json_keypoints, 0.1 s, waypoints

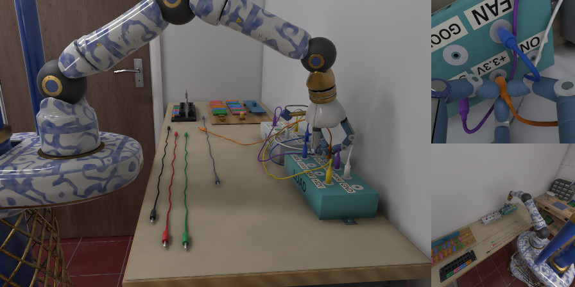R 707 -81 931, 28 20 -94, 75 56 34, 12, tips 0 -13 131, 13 6 132, -13 6 132. Base. Camera 361 -862 1215, 8 95 -31, 100 -8 0
{"arm": {"points": [674.2, -104.6, 1044.1, 695.4, -89.9, 925.8, 719.2, -72.1, 936.5], "thumb": [0.0, -13.4, 131.1], "index": [12.9, 5.6, 132.4], "middle": [-12.7, 5.7, 132.0]}, "base": [0.0, 0.0, 0.000]}

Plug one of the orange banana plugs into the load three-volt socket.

{"arm": {"points": [674.4, -103.7, 1051.1, 693.2, -90.7, 931.7, 722.0, -69.3, 944.7], "thumb": [0.0, -16.9, 132.4], "index": [14.8, 9.3, 133.0], "middle": [-14.6, 8.4, 132.5]}, "base": [0.1, -0.7, 0.000]}
